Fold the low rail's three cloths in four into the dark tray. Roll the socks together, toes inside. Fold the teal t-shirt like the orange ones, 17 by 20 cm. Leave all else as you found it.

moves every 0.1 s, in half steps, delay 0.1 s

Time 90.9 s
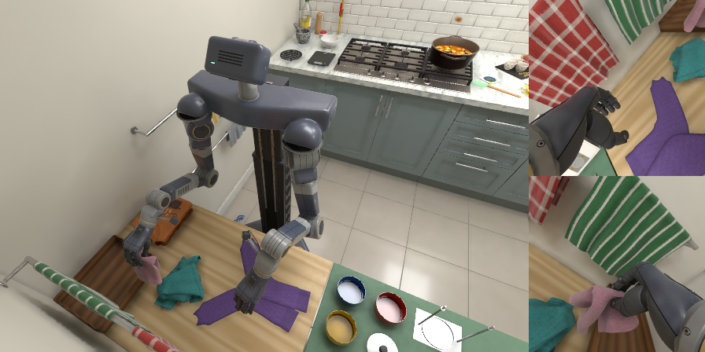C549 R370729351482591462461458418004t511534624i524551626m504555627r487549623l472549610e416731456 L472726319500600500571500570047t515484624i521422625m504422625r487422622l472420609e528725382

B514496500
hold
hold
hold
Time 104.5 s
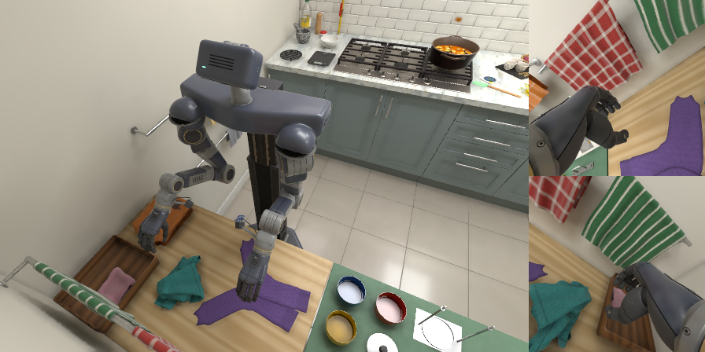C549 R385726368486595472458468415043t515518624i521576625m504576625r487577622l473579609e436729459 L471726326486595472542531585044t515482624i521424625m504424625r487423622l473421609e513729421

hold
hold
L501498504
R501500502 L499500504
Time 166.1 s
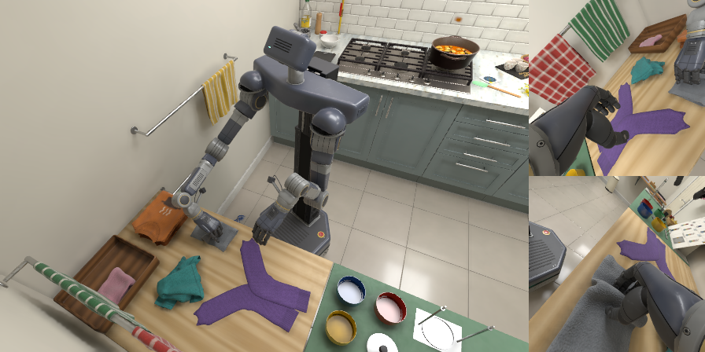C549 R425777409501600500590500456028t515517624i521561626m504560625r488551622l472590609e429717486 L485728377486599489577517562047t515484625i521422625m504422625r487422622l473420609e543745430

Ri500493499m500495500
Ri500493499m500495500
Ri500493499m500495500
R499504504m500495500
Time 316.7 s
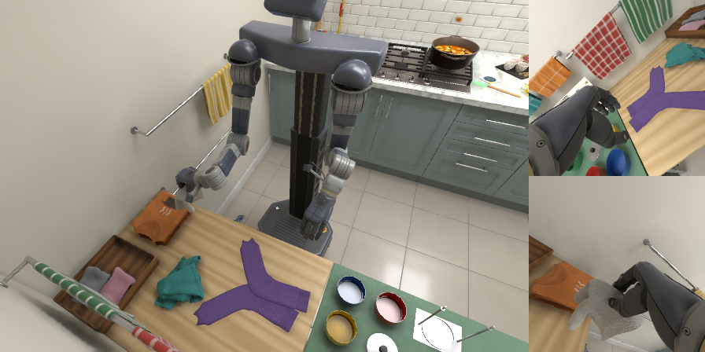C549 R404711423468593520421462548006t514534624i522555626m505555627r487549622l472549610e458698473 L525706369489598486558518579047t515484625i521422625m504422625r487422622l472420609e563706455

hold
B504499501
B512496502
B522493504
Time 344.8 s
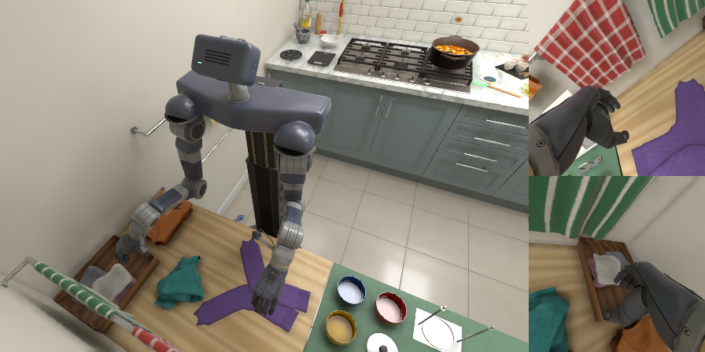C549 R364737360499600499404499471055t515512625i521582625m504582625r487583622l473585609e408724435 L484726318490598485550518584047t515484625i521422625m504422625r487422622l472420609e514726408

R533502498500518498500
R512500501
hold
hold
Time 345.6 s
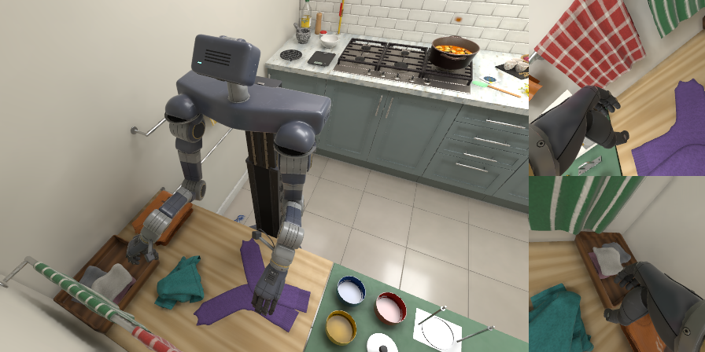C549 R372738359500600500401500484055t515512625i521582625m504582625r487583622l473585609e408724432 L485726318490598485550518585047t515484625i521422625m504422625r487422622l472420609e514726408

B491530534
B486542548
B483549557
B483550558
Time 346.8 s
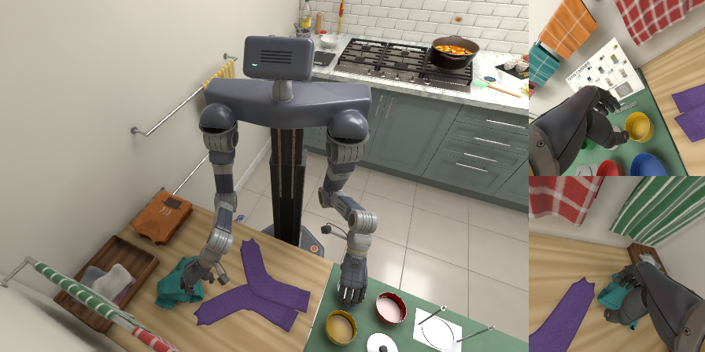C549 R429739333500600500409500460055t515512625i521582625m504582625r487583622l473585609e446724414 L548726323495598483527518595047t515484625i521422625m504422625r487422622l472420609e555726417

hold
hold
hold
hold
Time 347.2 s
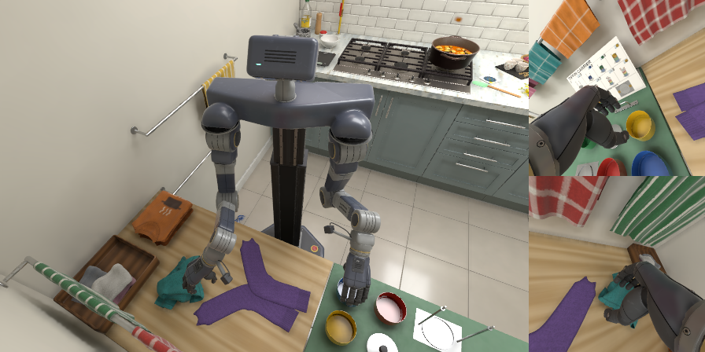C549 R430738333500600500409500459055t515512625i521582625m504582625r487583622l473585609e447724413 L550726323494598483527518595047t515484625i521422625m504422625r487422622l472420609e555726417

hold
R499526489
R495552478
R494562474
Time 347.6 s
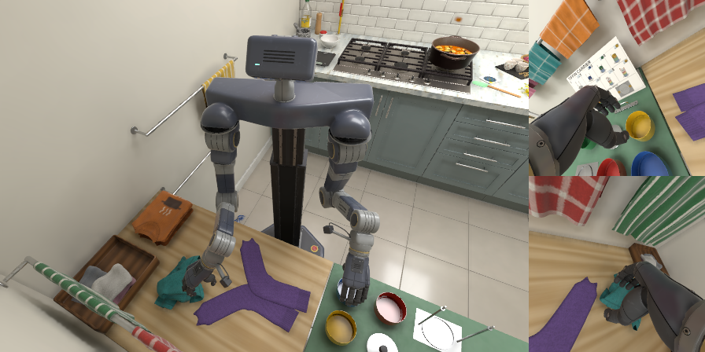C549 R430742331500600500409500459055t515512625i521582625m504582625r487583622l473585609e447724414 L550726323494598483527518595047t515484625i521422625m504422625r487422622l472420609e555726417

R492560473
R492560473
R494560474
R494560474
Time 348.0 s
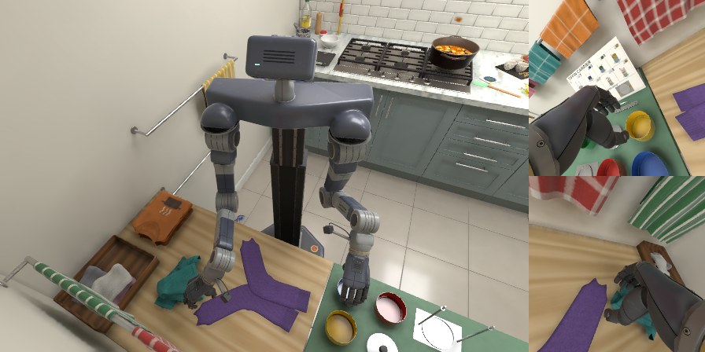C549 R428756325500600501409500459055t515512625i521582625m504582625r487583622l473585609e447724413 L550726323494598483527518595047t515484625i521422625m504422625r487422622l472420609e555726417

R494558476
R495550486
R499542498
R500538502
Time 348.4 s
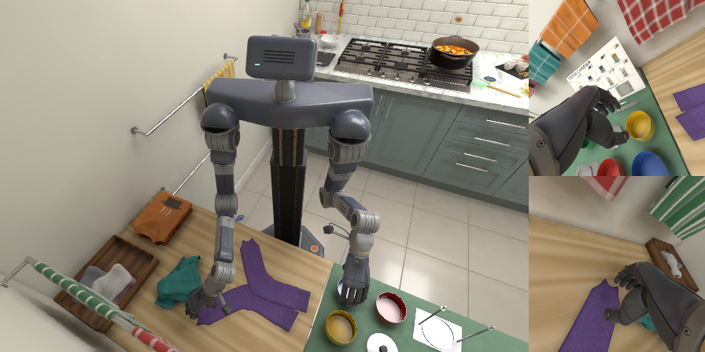C549 R427769321500600500409500459055t515512625i521582625m504582625r487583622l473585609e446723411 L550726323494598483527518595047t515484625i521422625m504422625r487422622l472420609e555726417

R501536504
R501522502
hold
R500498502
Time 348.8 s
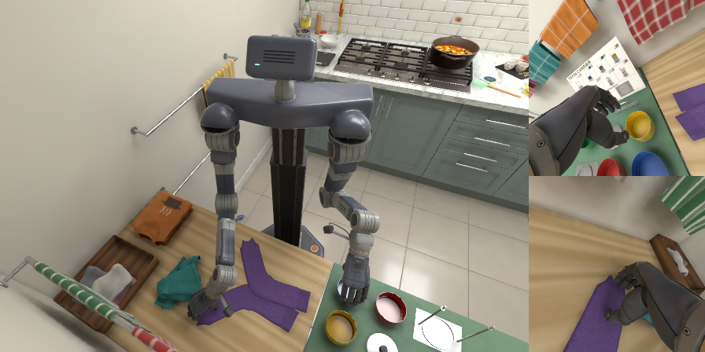C549 R427775321500600500409500459055t515512625i521582625m504582625r487583622l473585609e447723411 L550726323494598483527518595047t515484625i521422625m504422625r487422622l472420609e555726417

hold
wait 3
R500502502
R500504502
R500504502
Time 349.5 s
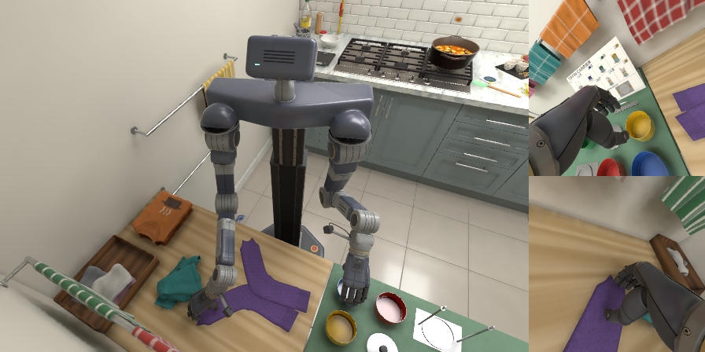C549 R427775321500600500409500459055t515512625i521582625m504582625r487583622l473585609e447723411 L550726323494598483527518595047t515484625i521422625m504422625r487422622l472420609e555726417

R500504500
R502504500
R501502502
R500502502
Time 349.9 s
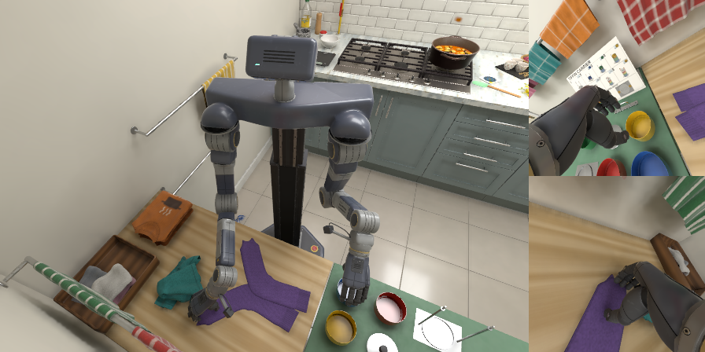C549 R427777321500600500409500459055t515512625i521582625m504582625r487583622l473585609e447723411 L550726323494598483527518595047t515484625i521422625m504422625r487422622l472420609e555726417

R500504502
R500504502
R500504502
R500504502
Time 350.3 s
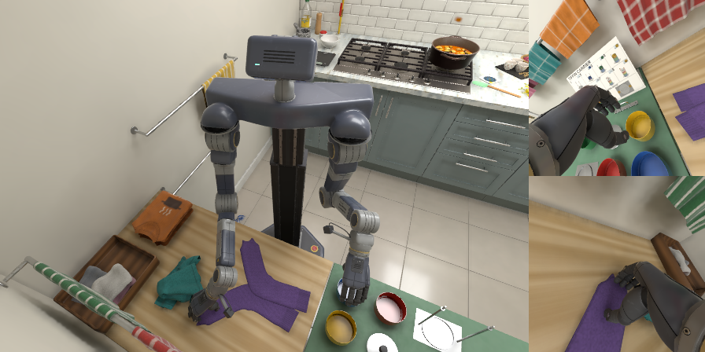C549 R427778321500600500409500459055t515512625i521582625m504582625r487583622l473585609e447723411 L550726323494598483527518595047t515484625i521422625m504422625r487422622l472420609e555726417

R501504502
R500500502
hold
R500500502
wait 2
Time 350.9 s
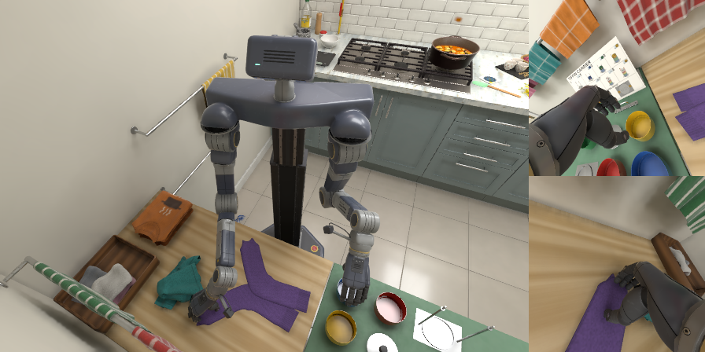C549 R427778321500600500409500459055t515512624i521582625m504582625r487583622l473585609e447723411 L550726323494598483527518595047t515484625i521422625m504422625r487422622l472420609e555726417

hold
Rt500501500i500499500r500499500l500499500
R501500502t500505500i500495500m500495500r500495500l500495500
R501502502
Rt500505500i500495500m500495500r500495500l500496500
R500504502t500504500i500495500m500495500r500494500l500495500
Rt500505500m500495500l500495500
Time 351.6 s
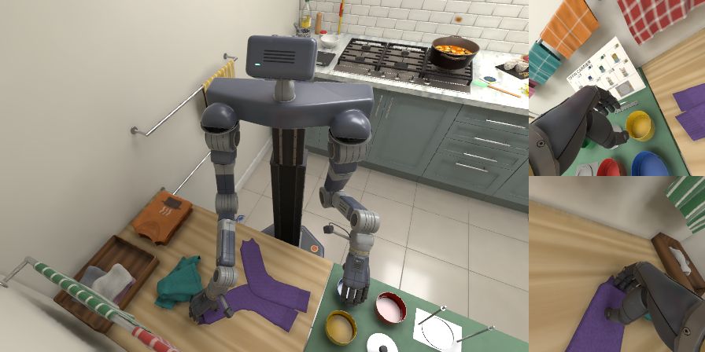C549 R427778321500600500409500459048t515514625i521577625m504577625r487578622l473580609e447723411 L550726323494598483527518595047t515484625i521422625m504422625r487422622l472420609e555726417

Ri500496500m500495500r500494500l500495500
Rt500505500i500496500m500495500r500494500l500495500
R500502502t501506500i500496500m500495500r500494500l500495500
Ri500496500m500495500r500494500l500495500
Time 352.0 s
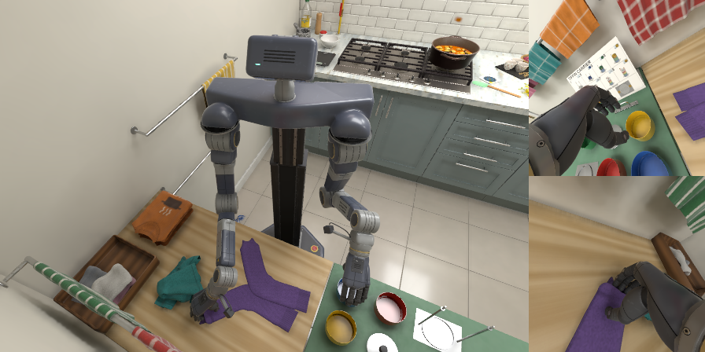C549 R427778321500600500409500459040t514516625i521572625m504571625r487570622l473573609e447723411 L550726323494598483527518595047t515484625i521422625m504422625r487422622l472420609e555726417

Rt500506500i500496500m500495500r500494500l500495500
Rt500507499i500496500m500495500r500494500l500495500
Rt500507499i500496500m500495500r500494500l500495500
Rt500507500i500496500m500495500r500494500l500495500
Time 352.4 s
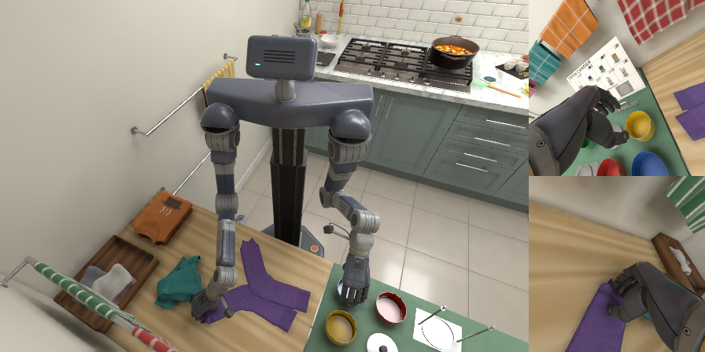C549 R427778321500600500409500459029t515521625i521567625m504564625r487562622l472567609e447723411 L550726323494598483527518595047t515484625i521422625m504422625r487422622l472420609e555726417

Ri500496500m500495500r500494500l500495500
R500504502t500505500i500496500m500495500r500494499l500495500
Rt501507500i500496500m500495500r500494499l500495500
Rt501507500i500495500m500495500r500494500l500495500
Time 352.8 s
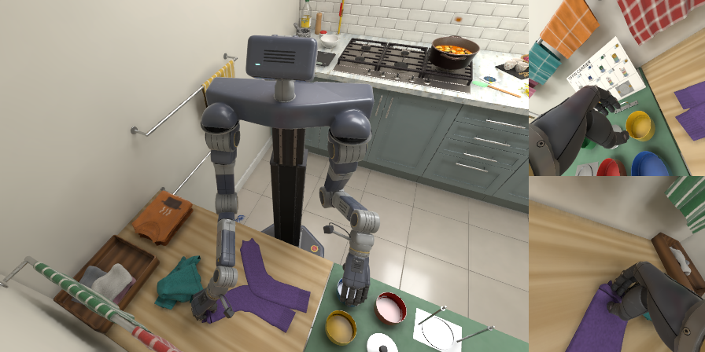C549 R427778321500600500409500459019t514526625i521561625m504558625r487555622l472560609e447723411 L550726323494598483527518595047t515484625i521422625m504422625r487422622l472420609e555726417

R497502503t501507500i500495500m500495500r500495500l500495500
Rt500508499i500495500m500495500r500496500l500494500
Rt500508499i500495500m500495500l500494500
R500504502t500507500i500495500m500494500
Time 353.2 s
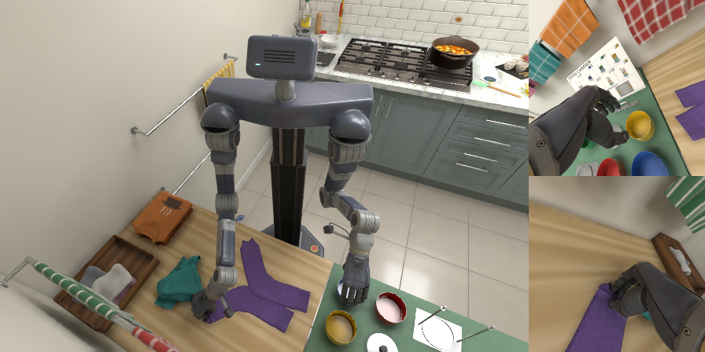C549 R427778321500600500409500459006t515533625i521556625m504552626r487548622l472554609e447723411 L550726323494598483527518595047t515484625i521422625m504422625r487422622l472420609e555726417

Rt500507500i500494500l501497500
Rt500502499i500493499
Rt501511497m501496498
Rt502520494i499491497m501494497
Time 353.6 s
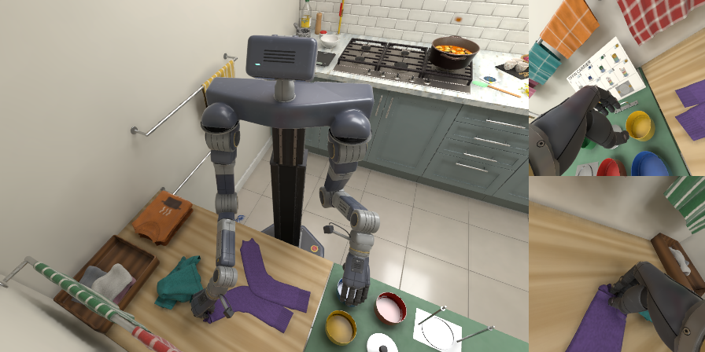C549 R427777320500600500409500459002t515534626i521552626m504549627r487547622l472549610e447723411 L550726323494598483527518595047t515484625i521422625m504422625r487422622l472420609e555726417

Rt503528490i498488495m501492496
Rt503529489i498487494m501491495
R501504502
hold
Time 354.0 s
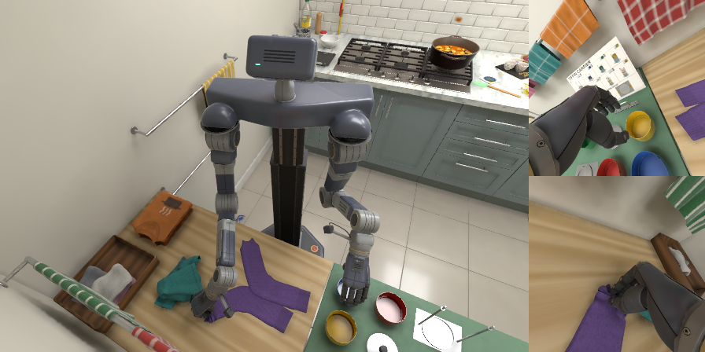C549 R427777321500600500409500459000t515536626i521551626m505550627r487547622l473549610e447723411 L550726323494598483527518595047t515484625i521422625m504422625r487422622l472420609e555726417

R500504502
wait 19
R500494502
R500486502
R500482502
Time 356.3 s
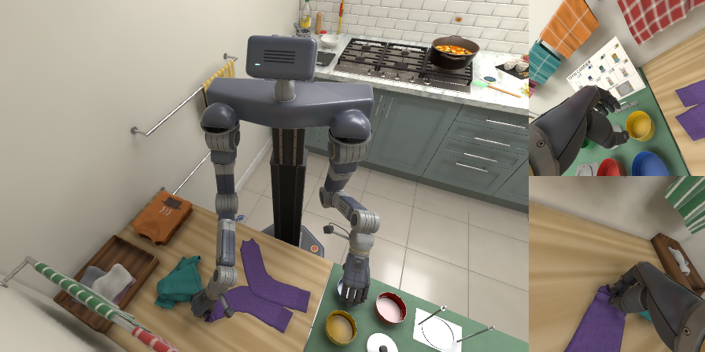C549 R427776321500600500409500459000t515536625i521552626m505551627r487547622l473549610e447723411 L550726323494598483527518595047t515484625i521422625m504422625r487422622l472420609e555726417

R501480502
R501478502
R500478502
R500470500
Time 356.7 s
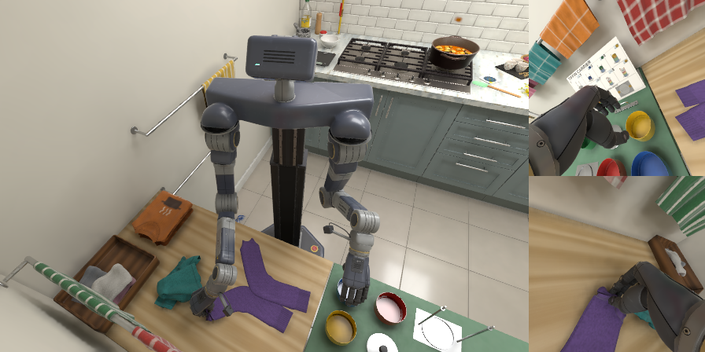C549 R427772321500600500409500459000t515536625i521552626m505551627r487547622l473549610e447723411 L550726323494598483527518595047t515484625i521422625m504422625r487422622l472420609e555726417

R500462500
R500458500
R500460502
R500460502
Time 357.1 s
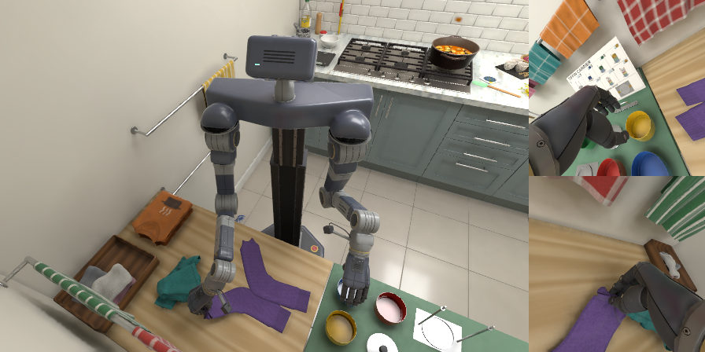C549 R427764321500600500409500459000t515536625i521552626m505551627r487547622l473549610e447723410 L550726323494598483527518595047t515484625i521422625m504422625r487422622l472420609e555726417

R500458502
R500458502
R501460502
R501460502
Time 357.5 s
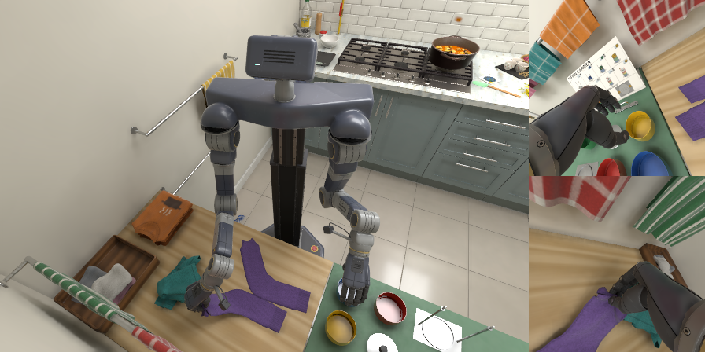C549 R427755321500600500409500459000t515536625i521552626m505551627r487547622l473549610e446723409 L550726323494598483527518595047t515484625i521422625m504422625r487422622l472420609e555726417

R500462502
R500476500
hold
R500498502
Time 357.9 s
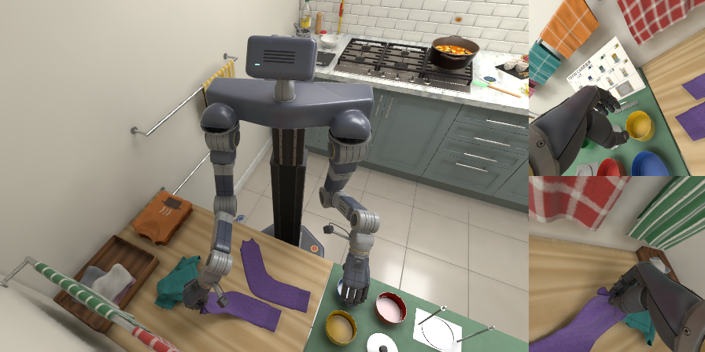C549 R427749321500600500409500459000t515536625i521552626m505551627r487547622l473549610e446722407 L550726323494598483527518595047t515484625i521422625m504422625r487422622l472420609e555726417

hold
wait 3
R511476499498492501500
R522454495497484505500
R524446494496482507500
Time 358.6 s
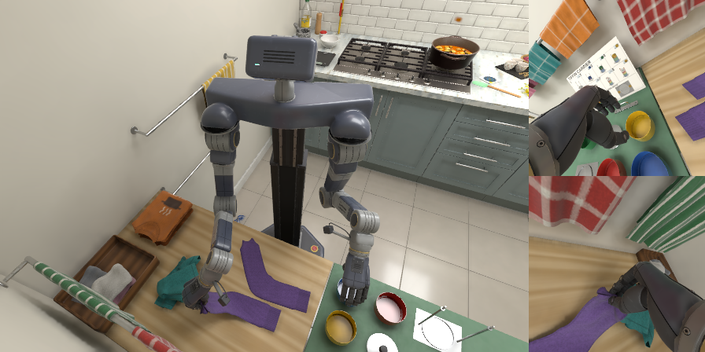C549 R429745320499600499410498456000t515536625i521552626m505551627r487547622l473549610e446722407 L550726323494598483527518595047t515484625i521422625m504422625r487422622l472420609e555726417

R524446494495482505500
R524446494495482505500
R522446493496482507500
R522446493496482507500
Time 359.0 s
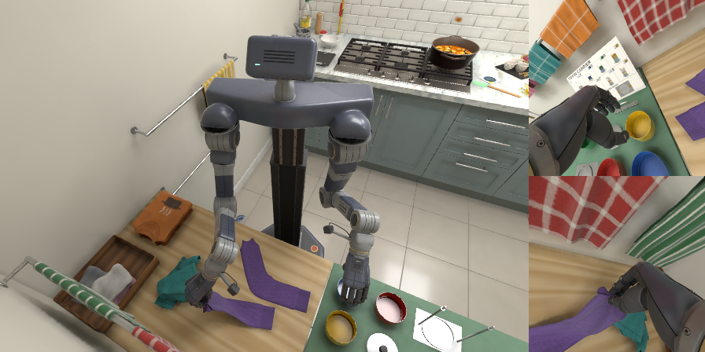C549 R434734318494600495418492444000t516536625i521552626m505551627r487547622l473549610e446721405 L550726323494598483527518595047t515484625i521422625m504422625r487422622l472420609e555726417

R524446494495482505500
R524446494495482505500
R524446494497480505500
R524448494497480505500
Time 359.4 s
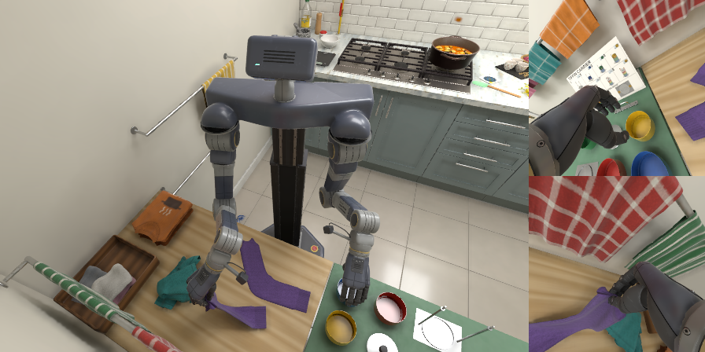C549 R439722316491599490427487433000t516537625i521552626m505551627r487547622l473549610e446720402 L550726323494598483527518595047t515484625i521422625m504422625r487422622l472420609e555726417

R522448493495482505500
R526454494495478505500
R532462496495474503500
R534466496496474501500e491492487
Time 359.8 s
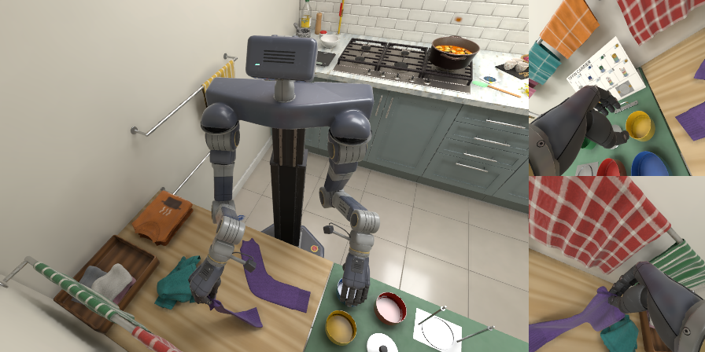C549 R445711314489598485440482422000t516537625i521553626m505551627r487547622l473549610e445718397 L550726323494598483527518595047t515484625i521422625m504422625r487422622l472420609e555726417

R533466494496474501500
R531466493498474501500
R533466494498474501500
R532466496496474501500
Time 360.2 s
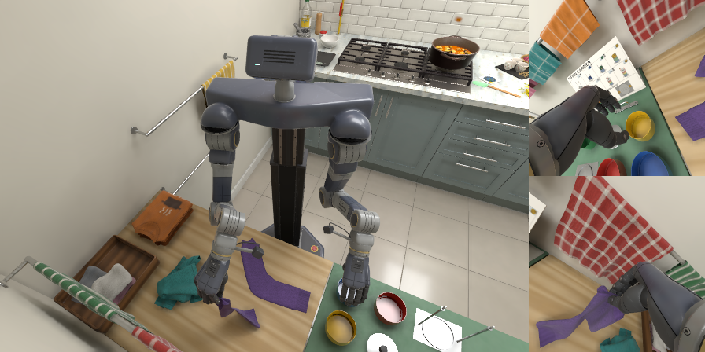C549 R452704312491598481457479412000t517537625i521553626m505551627r487547622l473549610e444716394 L550726323494598483527518595047t515484625i521422625m504422625r487422622l472420609e555726417

R532466496496474501500
R532466496496474501500
R532466496496474501500
R533464494496474501500
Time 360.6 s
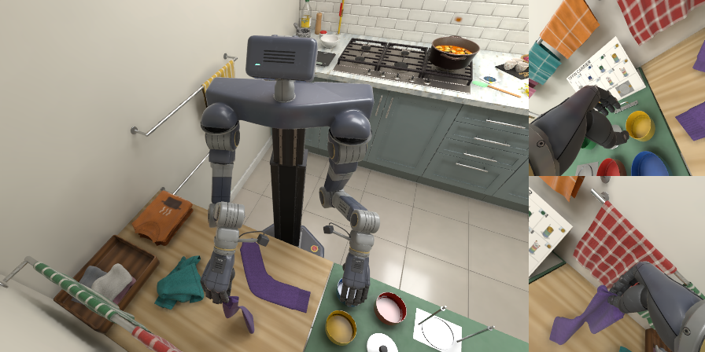C549 R460696311494597477476476406000t517537625i521553626m505551627r487547622l473549610e444714390 L550726323494598483527518595047t515484625i521422625m504422625r487422622l472420609e555726417

R533466494498474501500
R533472494498474500500
R533478492496474499500
R533480492496474499500
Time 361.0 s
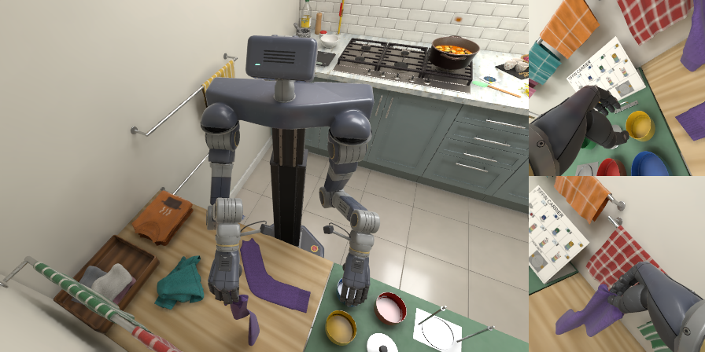C549 R467690309499597474495474404000t518537625i521553626m505550627r487547622l473549610e444710385 L550726323494598483527518595047t515484625i521422625m504422625r487422622l472420609e555726417

R533480492498474500500
R534482490498474500500
R534480490496474499500
R535480492496474499500
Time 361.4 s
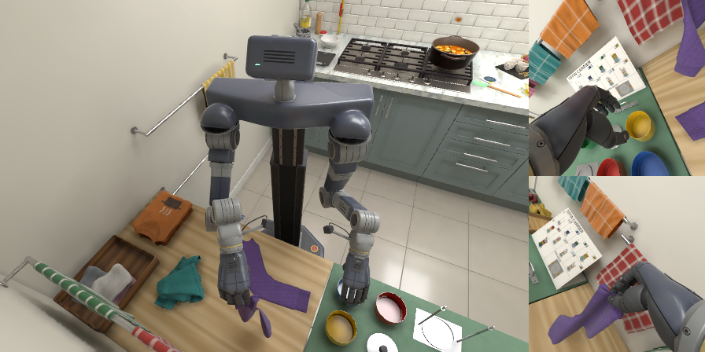C549 R475686306504596472514472405000t518538625i521554626m505550627r487547622l473549610e444707382 L550726323494598483527518595047t515484625i521422625m504422625r487422622l472420609e555726417

R535480492498474500500
R534480490498474500500
R534480490497472497500
R533482492497472497500
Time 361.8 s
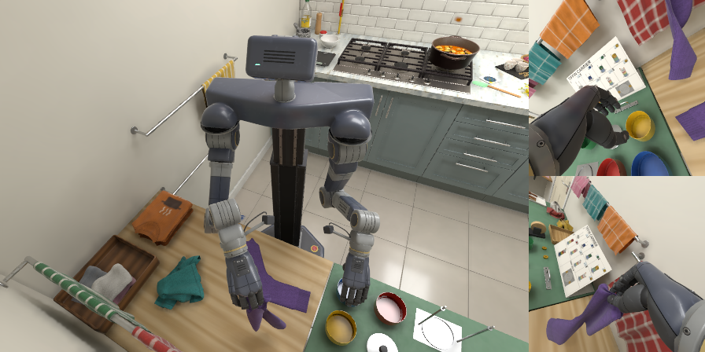C549 R483681303511595472533470410000t518538625i521554626m505550627r487547622l473549610e444704378 L550726323494598483527518595047t515484625i521422625m504422625r487422622l472420609e555726417

R531482491498476500500
R520488495498486500500
R506494501
hold
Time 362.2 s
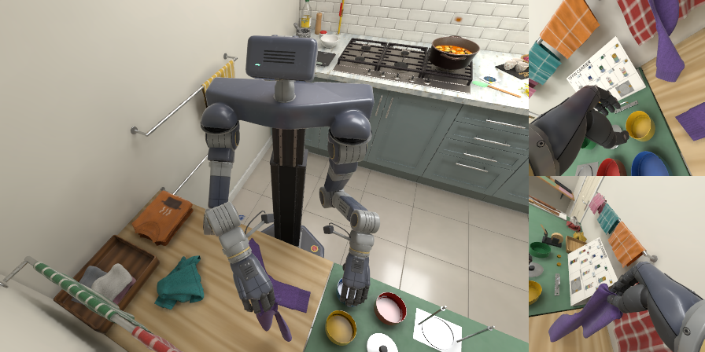C549 R489678301515595473546469417000t519538625i521554626m505549627r487547622l473549610e445700375 L550726323494598483527518595047t515484625i521422625m504422625r487422622l472420609e555726417

hold
hold
hold
R498500501
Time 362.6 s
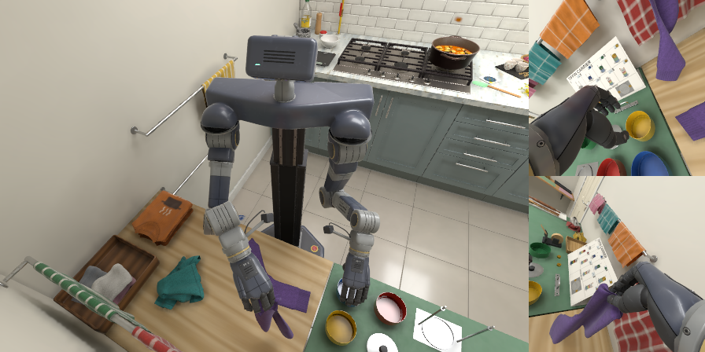C549 R489678302515595473545469417000t519538625i521554626m505549627r487547622l473549610e445700375 L550726323494598483527518595047t515484625i521422625m504422625r487422622l472420609e555726417

hold
R497500503
hold
hold
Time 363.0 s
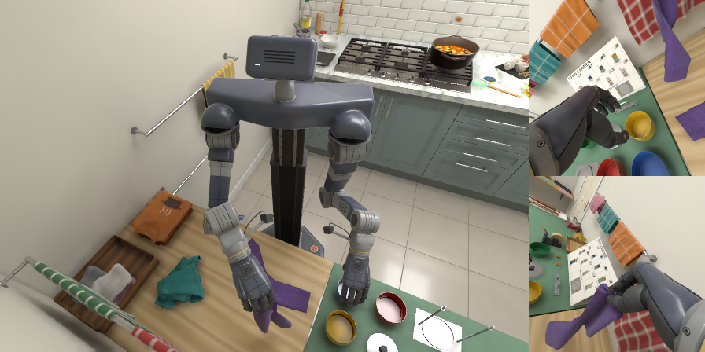C549 R489679302515595473545469417000t519538625i521554626m505549627r487547622l473549610e445701375 L550726323494598483527518595047t515484625i521422625m504422625r487422622l472420609e555726417

hold
hold
B497500500
B486500500
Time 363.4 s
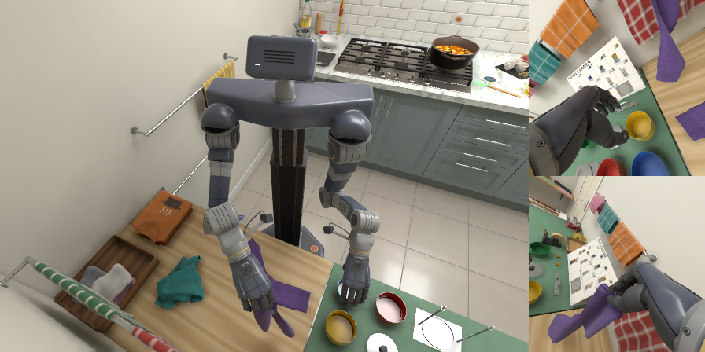C549 R489679302515595473545469417000t519538625i521554626m505549627r487547622l473549610e445701375 L550726323494598483527518595047t515484625i521422625m504422625r487422622l472420609e555726417

B470501500
R503494513500500502500 B456501500
R503490519 B450501499
R503492513 B450501499
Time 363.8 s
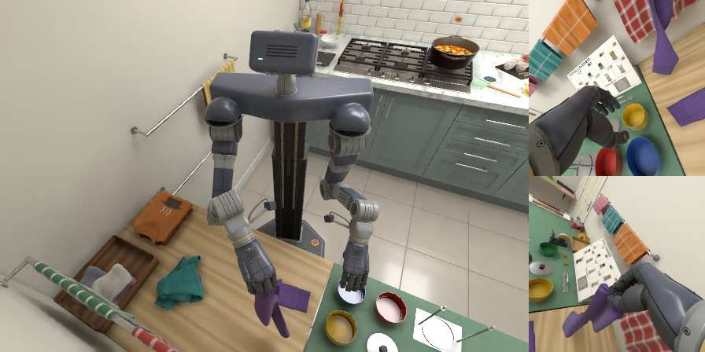C549 R492679315515595473545470416000t519538625i521554626m505549627r487547622l473549610e447701386 L553726337494598483527518595047t515484625i521422625m504422625r487422622l472420609e558726429

B456501500
B468500500
B485500500
hold
